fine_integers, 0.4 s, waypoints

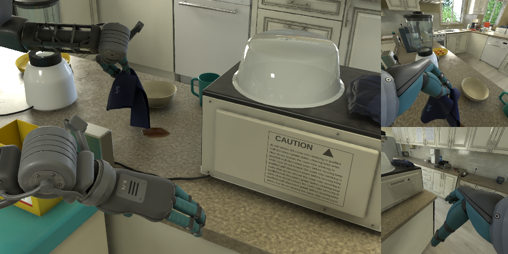R 559 -50 1182, -6 49 -87, 95 30 10, 96, tips 15 -12 123, 21 106 124, 4 106 125, -13 107 122. L 67 508 1110, 8 55 -83, 98 -20 -4, 0, tips 15 -38 125, 27 -48 125, 3 -49 126, -13 -47 121. Camera 903 -564 1699, -43 75 -50, 87 50 0
55876,-4983,118159,-15928,-22410,-5318,9600,1493,-1202,12307,2112,10563,12425,394,10632,12533,-1256,10667,12163,6706,50752,111049,-20833,-16831,-5914,0,1544,-3797,12521,2677,-4805,12500,298,-4879,12634,-1268,-4695,12144

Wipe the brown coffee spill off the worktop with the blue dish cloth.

55876,-4984,118160,-15927,-22409,-5316,9600,1492,-1200,12307,2112,10562,12425,393,10631,12533,-1256,10666,12164,6709,50763,111056,-20831,-16833,-5916,16,1715,-6169,11602,2007,-3639,12003,455,-4042,12185,-1250,-4691,12199
